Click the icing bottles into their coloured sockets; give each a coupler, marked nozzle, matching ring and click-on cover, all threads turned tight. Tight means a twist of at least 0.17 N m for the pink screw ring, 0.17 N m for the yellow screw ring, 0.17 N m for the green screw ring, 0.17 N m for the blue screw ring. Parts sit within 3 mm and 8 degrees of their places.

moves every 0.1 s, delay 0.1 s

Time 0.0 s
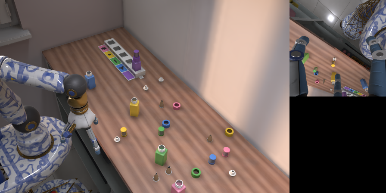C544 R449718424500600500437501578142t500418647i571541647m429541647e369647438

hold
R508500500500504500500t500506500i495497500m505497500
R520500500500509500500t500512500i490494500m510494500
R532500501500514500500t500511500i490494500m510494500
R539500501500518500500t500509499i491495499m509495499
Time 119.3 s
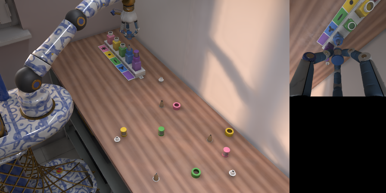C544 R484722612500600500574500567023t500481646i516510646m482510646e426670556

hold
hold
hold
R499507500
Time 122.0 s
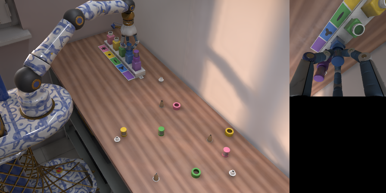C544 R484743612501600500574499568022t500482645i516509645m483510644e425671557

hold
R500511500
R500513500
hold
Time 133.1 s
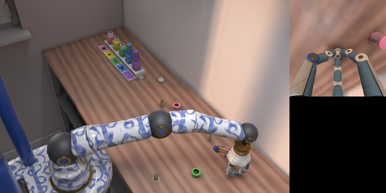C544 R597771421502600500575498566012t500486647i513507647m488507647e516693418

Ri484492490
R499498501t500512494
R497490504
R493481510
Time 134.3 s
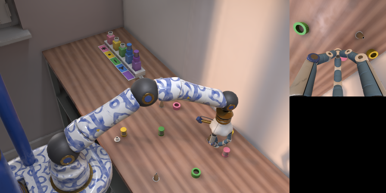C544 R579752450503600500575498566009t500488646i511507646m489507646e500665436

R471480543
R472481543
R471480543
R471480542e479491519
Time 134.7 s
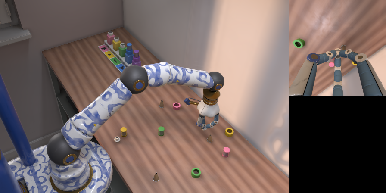C544 R569745466501600501575499566009t500488646i511507646m489507646e494661441

R471480542
R472481543m514490490
R472481542499500501500
R472480542
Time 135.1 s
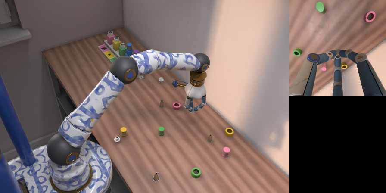C544 R557737485501600501575499566009t500488646i511507646m489506646e485658448

R471481543
R471481542t500510495i487492492m513492492
R472481542t500507496i490494494m510494494
R472481543
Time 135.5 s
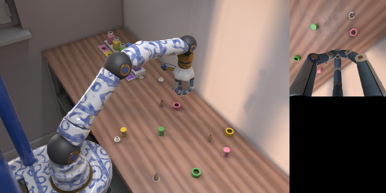C544 R546729503501600500575500566009t500488646i511507646m489506646e480659455

R472484542t500508496i489494494m510493494
R473486540500499501500t500510495i487493492m512492492
R478493532t500511494i486492491m513492491
R484499523t500512494i485492491m514491491
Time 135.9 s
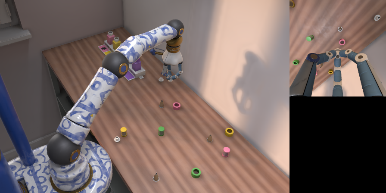C544 R533721523501600499575500566009t500487646i511506646m489506646e478667465

R492501512
hold
R500500500
hold
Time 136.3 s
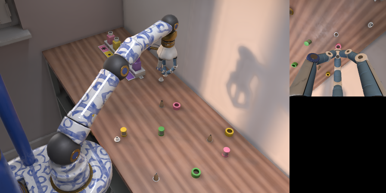C544 R530721527500600500575500566009t500488646i511506646m489506646e478670466

hold
B500503500
B500507500
B500513500
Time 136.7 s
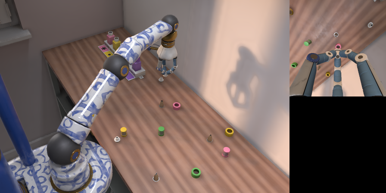C544 R530721527500600500575500567009t500488646i511506646m489506646e477670467

B500518500
B500523500
B500528500
B500533500
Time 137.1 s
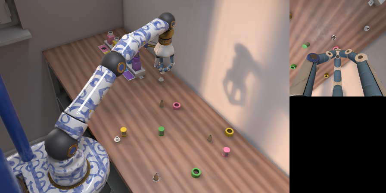C544 R526721533500600500575500567009t500488646i511506646m489506646e474670473

B500537500
B500541500
B500544500
B500546500
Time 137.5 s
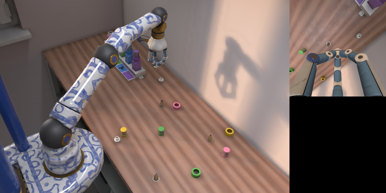C544 R519721546500600500575500567009t500488646i511506646m489506646e466670486

B500549500
B500552500
B500554500
B499555500
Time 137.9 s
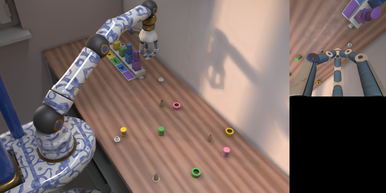C544 R508721564500600500575500567009t500488646i511506646m489506646e455670503

B499554501
B500554500
B500555500
B500552500
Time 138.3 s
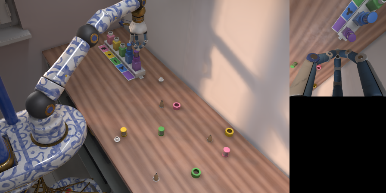C544 R496721583500600500575500567009t500488646i511506646m489506646e443670523

B500551500
B500549500
B500545500
B500542501
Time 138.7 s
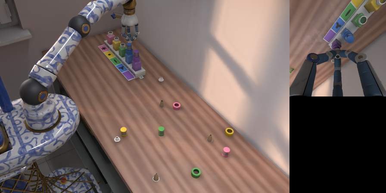C544 R485721602500600500575500567009t500488646i511506646m489506646e432670541

B500539500
B500536500
B500531500
B500526500
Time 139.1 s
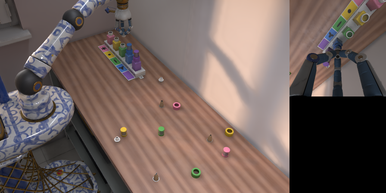C544 R476721616500600500575500567009t500488646i511506646m489506646e423670555

B500520500
B500515500
B500511500
hold
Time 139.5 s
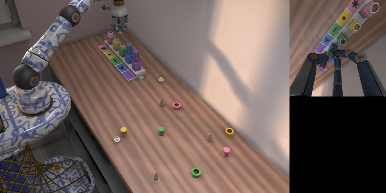C544 R471721624500600500575500567009t500488646i511506646m489506646e418670563

hold
hold
Ri486491491m513492492
hold
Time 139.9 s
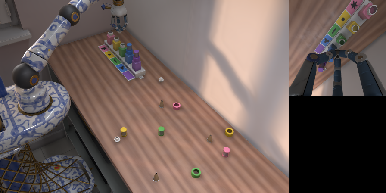C544 R470721625500600500575500567009t500488646i511506646m489506646e418670564

hold
R502509502
R504520505
R505535507
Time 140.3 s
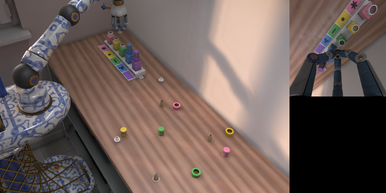C544 R471724626500600500575500567009t500488646i511506646m489506646e418672565

R506543507
R505540506
R504530505
R502516503
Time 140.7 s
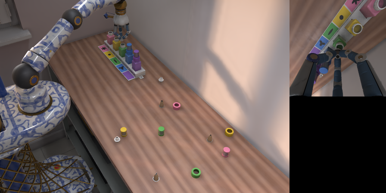C544 R473738628500600499575501567009t500488646i511506646m489506646e420677567

hold
hold
hold
R501501500
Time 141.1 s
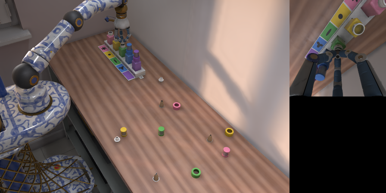C544 R473742629500600500574500567009t500488646i511506646m489506646e420679568

R501503501
R501507501
R500509500
R500509499
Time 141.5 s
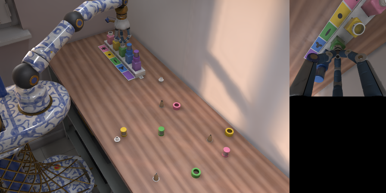C544 R474744629500600500574500567009t500488646i511506646m489506646e421680568

R500506500
hold
R500501500
hold
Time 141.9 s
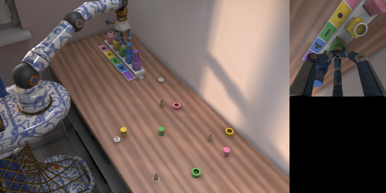C544 R474747629500600500574500567009t500488646i511506646m489506646e420680568

hold
R500500500t500506498i492495496m507496497
R500499500t500499500i499500500m501500500
Ri501500500m499500500
Rt500499499i501501499m499501499
Rt500498499i502501499m498501499
Rt500498500i502501500m498501500
Rt500497500i503502500m497502500
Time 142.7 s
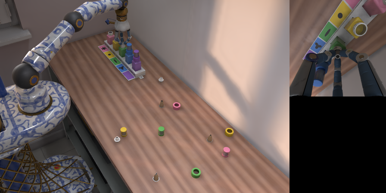C544 R474746629500600500574500567015t500485646i513507646m487507645e420680568

R500492499500501500500
R500480498
R502466491500502500500t500493501i506503501m495503501
R504457481500502500500t500492501i506504501m494504501
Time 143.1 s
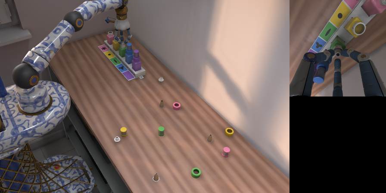C544 R474743629500600500575500566020t500482646i516509646m484509646e420679568

R507459468500503500500
R510469456500503500500
R512482448500503500500
R512494445499503500500
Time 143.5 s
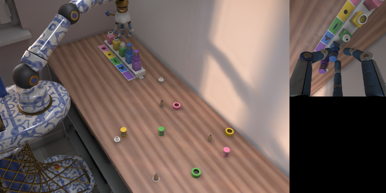C544 R476727617500600500578499563034t500475647i521512647m479512647e418664560

R513501444499503499500
R513506443499503499500
R512509443499503500500
R513510444499503500500
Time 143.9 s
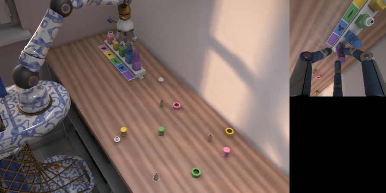C544 R481727593501600500580499560034t500475647i522513647m478513647e415650547

R513510445499503500500e499487481
R513510444499503500500e500489482
R513510444500503499500e502491481
R513511443500503499500
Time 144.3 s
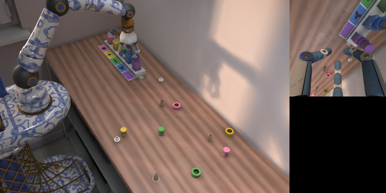C544 R486731569501600500583499556035t500475647i522513647m478513647e414644538

R513510443499503499500
R512510444499503500500
R512511445499503500500
R513511445499503500500
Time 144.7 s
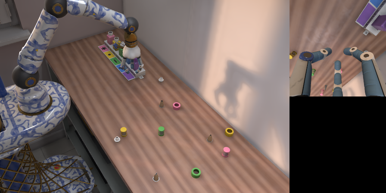C544 R490736545502600499585499553035t500475647i522513647m478513647e416641530

R513510445500503499500
R513510444500503499500
R513510443499503499500
R513511444499503500500
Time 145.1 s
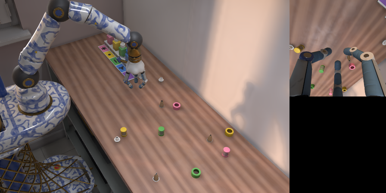C544 R495740522503600499587498549035t500475647i522513647m478513647e421641522

R513511444500503500500
R513511444500503499500
R512511444
R512511445499503499500
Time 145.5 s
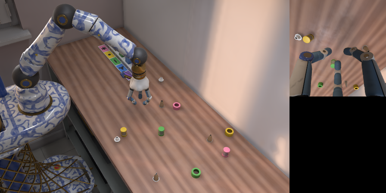C544 R500745498502600499589498546035t500475647i522513647m478513647e428645513

R513511444499503499500e519515480
R513510443500503499500e519518478
R513510443500503499500e518519474
R512511444499503499500
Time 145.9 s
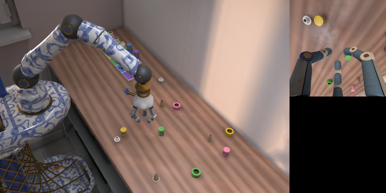C544 R504750475503600499591498542035t500475647i522513647m478513647e436651504

R513511445499503499500
R513511444500503499500
R513511443500503499500
R512511444499503499500
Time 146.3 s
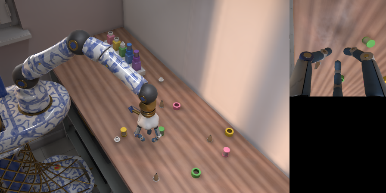C544 R509755448503600498593498538035t500475647i522513647m478513647e444665487

R512511446499503499500
R513511446500503498500
R511510452
R508507464500502499500
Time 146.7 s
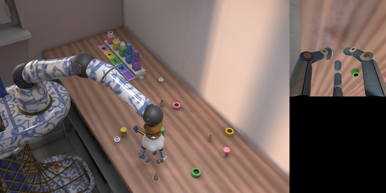C544 R513759427504600498594497534035t500475647i522513647m478513647e447677474

R505504479
R503502491499501499500
R501500498
hold
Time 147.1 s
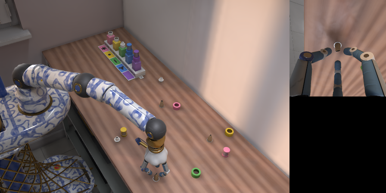C544 R515761417504600498595497532035t500475647i522513647m478513647e447689465

hold
R500506500
R500516501
R500522501
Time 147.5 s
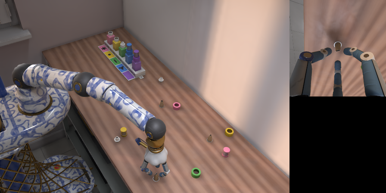C544 R515762417505600497595496532035t500475647i522513647m478513647e447689466

R500523500t500501500i499499500m501499500
R500520500t500505500i495497500m504497500
R500513500
R500507500t500505500i495497500m505497500
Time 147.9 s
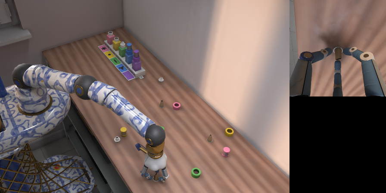C544 R516772417505600497595497532030t500477647i519511647m480511647e448694465

Rt500505500i495497500m505497500
Rt500505500i495497500m505498500
Rt500505500i495497500m505497500
Rt500505500i495497500m505497500
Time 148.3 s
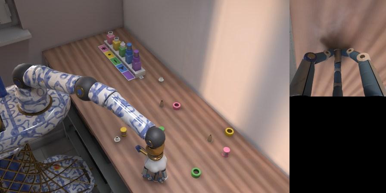C544 R515773417505600497595497532019t500483647i515509647m485509647e448694465

Rt500503499i496497498m504498498
Rt500507496i489494494m510494494
Rt500512493i484491489m516491489
Rt500513493i483490489m517491490
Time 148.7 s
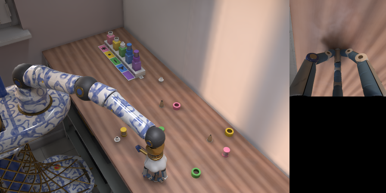C544 R515773417505600497595496532015t500484647i513507647m486508647e448694465

hold
Ri484491491
R499494504500499500500
R498486510500498500500
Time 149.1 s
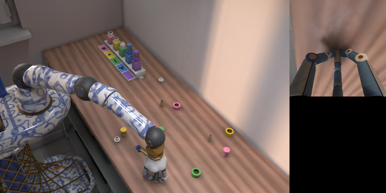C544 R515773417505600497595497532013t500485646i512507646m487508646e448694465

R495480523500496500500
R491480538500494500500
R489481549500493501500e495453538
R488483553500493501500e493458539
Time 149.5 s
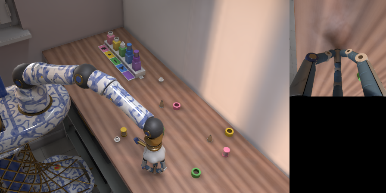C544 R514766426505600498593496537013t500485646i512507647m487508646e448680473

R488485552500494501500i484491490m515490491
R487486552500494501500
R488486553500493501500
R488487553500493501500
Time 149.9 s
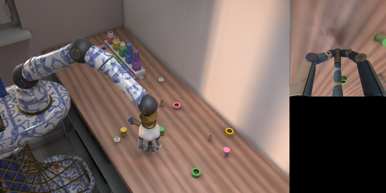C544 R509760448505600498589496546013t500485646i512507647m487507646e444663488

R488487553501493501500
R488487554501493501500
R488487553500493501500
R488487553500493501500
